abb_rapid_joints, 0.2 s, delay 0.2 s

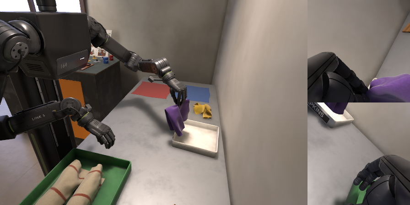R joints -27 25 -32 137 -26 -66 44, 308 -125 891, 14 0 -99, 99 0 14, 30, tips 12 18 104, 18 61 105, 4 61 105, -11 61 102, -23 63 91. L joints 37 36 -46 105 36 -53 17, 571 95 1005, 25 -14 -96, -80 53 -28, 0, tips 11 -27 105, 17 -39 104, 5 -40 106, -11 -39 103, -23 -40 92. Torso joints 830. Base. Camera 627 -607 1383, -21 85 -48, 97 26 3
T_ROB_R: MoveAbsJ [-27.2,24.8,-32.0,136.9,-25.8,-66.5,43.8], vmax, fine, tool0;
T_ROB_R: g_MoveTo 30.4;
T_ROB_R: Set_thumb [12.4,18.0,104.3];
T_ROB_R: Set_index [17.6,61.1,104.8];
T_ROB_R: Set_middle [3.5,60.8,104.9];
T_ROB_R: Set_ring [-10.6,60.8,102.3];
T_ROB_R: Set_little [-22.8,63.0,91.3];
T_ROB_L: MoveAbsJ [37.1,36.2,-45.9,104.8,36.3,-52.6,17.0], vmax, fine, tool0;
T_ROB_L: g_MoveTo 0.0;
T_ROB_L: Set_thumb [11.0,-26.9,105.1];
T_ROB_L: Set_index [16.6,-39.3,104.5];
T_ROB_L: Set_middle [4.9,-39.8,105.9];
T_ROB_L: Set_ring [-10.8,-38.7,102.6];
T_ROB_L: Set_little [-23.4,-40.3,91.7];
Set_torso [830.3];
Set_base [0.0,0.0,0.0];

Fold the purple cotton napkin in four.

T_ROB_R: g_MoveTo 30.8;
T_ROB_R: Set_index [17.7,61.2,104.8];
T_ROB_R: Set_middle [3.5,61.7,104.4];
T_ROB_R: Set_ring [-10.6,60.9,102.3];
T_ROB_L: MoveAbsJ [40.1,41.1,-50.2,108.9,54.9,-53.8,1.8], vmax, fine, tool0;
T_ROB_L: Set_thumb [15.7,-54.6,93.2];
T_ROB_L: Set_index [16.3,-26.4,98.6];
T_ROB_L: Set_middle [4.5,-31.7,101.5];
T_ROB_L: Set_ring [-10.6,-38.0,102.2];
T_ROB_L: Set_little [-23.3,-41.0,91.7];
Set_base [-0.1,0.0,0.0];
